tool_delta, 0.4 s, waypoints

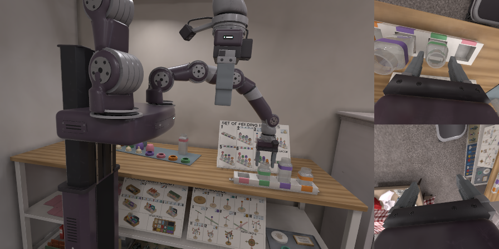R 76 15 423, 0 100 0, 18 0 98, 94. L 404 349 958, 0 100 0, -98 0 20, 62. Base. Camera 455, 1 17 98, 100 -5 0

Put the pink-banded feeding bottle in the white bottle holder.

R500500500 L475538440500500502500 B500500500
